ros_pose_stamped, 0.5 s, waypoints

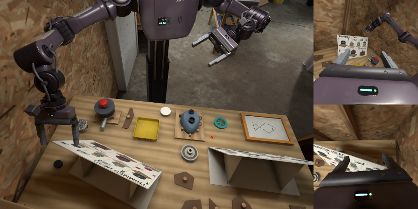R 616 -508 345, 53 -13 -84, -25 -97 0, 101. L 428 49 494, 30 -92 -24, -88 -36 29, 93. Base. Camera 950 -258 902, -60 15 -78, 21 98 3
right_pose: {position: {x: 0.6162, y: -0.5082, z: 0.3455}, orientation: {x: 0.952, y: -0.120, z: 0.280, w: 0.035}}
right_gripper: {position: 0.1009}
left_pose: {position: {x: 0.4278, y: 0.0487, z: 0.4935}, orientation: {x: 0.700, y: -0.361, z: 0.438, w: 0.433}}
left_gripper: {position: 0.0930}
base: {forward: 0.0000, left: 0.0000, turn_left: 0.000}

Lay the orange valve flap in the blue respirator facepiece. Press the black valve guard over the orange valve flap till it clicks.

right_pose: {position: {x: 0.5916, y: -0.6097, z: 0.3446}, orientation: {x: 0.953, y: -0.101, z: 0.284, w: 0.030}}
right_gripper: {position: 0.0889}
left_pose: {position: {x: 0.4930, y: 0.0621, z: 0.3909}, orientation: {x: 0.773, y: -0.365, z: 0.400, w: 0.331}}
left_gripper: {position: 0.0729}
base: {forward: 0.0000, left: 0.0001, turn_left: 0.000}
